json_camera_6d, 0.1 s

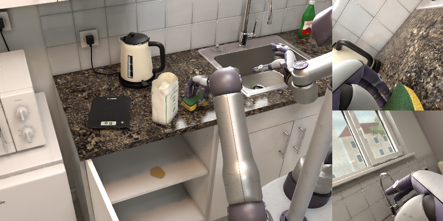R 374 -196 1360, -62 -17 77, 62 -70 35, 106, tips 16 -12 136, 28 115 137, 6 116 138, -18 116 134. L 125 -52 1553, -33 70 63, 42 71 -57, 38, tips 17 -19 137, 25 -74 139, 6 -74 138, -13 -69 134. Camera 1826, 1 -81 -59
{"right": {"position": [0.374, -0.196, 1.360], "rotation": [-0.481, -0.689, -0.542, 0.620, -0.705, 0.346], "gripper": 0.106, "thumb": [0.016, -0.012, 0.136], "index": [0.028, 0.115, 0.137], "middle": [0.006, 0.116, 0.138], "ring": [-0.018, 0.116, 0.134]}, "left": {"position": [0.125, -0.052, 1.553], "rotation": [0.845, -0.076, 0.530, 0.421, 0.706, -0.570], "gripper": 0.038, "thumb": [0.017, -0.019, 0.137], "index": [0.025, -0.074, 0.139], "middle": [0.006, -0.074, 0.138], "ring": [-0.013, -0.069, 0.134]}}

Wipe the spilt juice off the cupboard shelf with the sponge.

{"right": {"position": [0.374, -0.196, 1.360], "rotation": [-0.481, -0.689, -0.542, 0.620, -0.704, 0.345], "gripper": 0.106, "thumb": [0.016, -0.012, 0.136], "index": [0.028, 0.115, 0.137], "middle": [0.005, 0.116, 0.138], "ring": [-0.018, 0.116, 0.134]}, "left": {"position": [0.145, -0.051, 1.512], "rotation": [0.836, -0.093, 0.541, 0.435, 0.713, -0.550], "gripper": 0.025, "thumb": [0.017, -0.026, 0.136], "index": [0.024, -0.070, 0.138], "middle": [0.005, -0.071, 0.138], "ring": [-0.013, -0.066, 0.133]}}
